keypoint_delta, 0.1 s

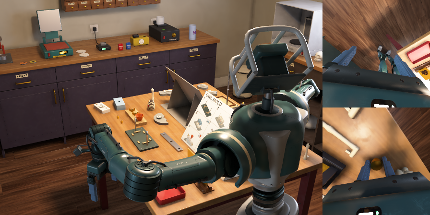R 616 1036 1764, 2 100 0, 99 -2 -12, 35. L -197 787 993, 0 100 0, 44 0 90, 110. Base. Camera 1053, 0 44 90, 100 1 0

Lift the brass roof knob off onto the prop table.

R500500500491500501509500499 L500500500 B500500500
